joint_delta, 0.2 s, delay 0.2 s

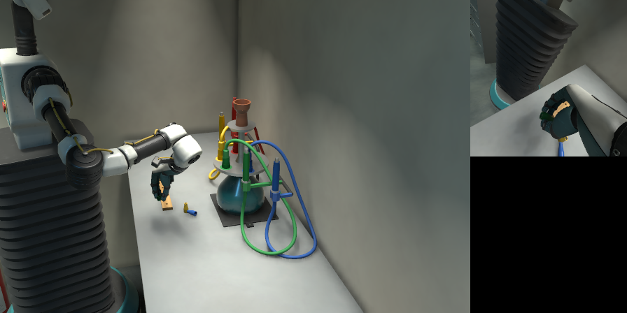R joints -1 68 109 106 -96 -79, 294 -380 110, -14 -3 -99, -21 98 0, 12, tips 14 32 124, 23 58 126, 6 59 125, -10 43 55, -22 42 51. Torso joints 330. Base. Camera -166 -1667 922, 45 78 -44, 87 -50 1

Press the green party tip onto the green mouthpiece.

R498503495503501493488t502515495i498491497m499493497r500500500l501500500 B494470433
